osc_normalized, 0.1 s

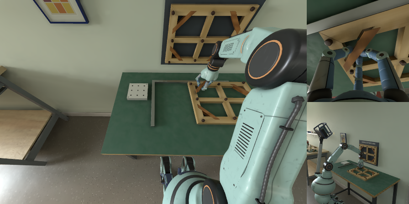R 519 -112 44, -1 -1 -100, -70 -71 2, 15, tips 0 -22 146, 8 9 143, -8 9 143. Base. Camera 49 211 560, 55 1 -83, 1 -100 0

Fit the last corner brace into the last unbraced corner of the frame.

[-0.008, 0.003, -0.018, -0.026, 0.016, -0.002, 0.99, 0.000, 0.000, 0.000, 0.000, 0.000, 0.000, 0.000, 0.000, 0.000, 0.000, 0.000, 0.000]
